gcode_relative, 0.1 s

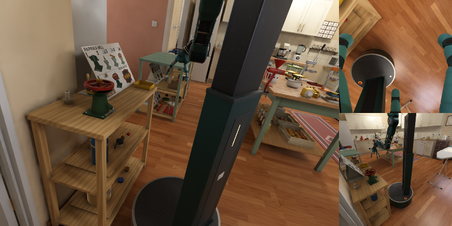R 438 -292 144, 13 -11 -99, -64 -76 0, 148, tips 0 -84 153, 73 42 153, -73 42 153. Base. Camera -401 632 438, 62 -65 -43, -67 -73 15

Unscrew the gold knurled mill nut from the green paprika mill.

G91 G1 X0.7 Y-0.1 Z9.7
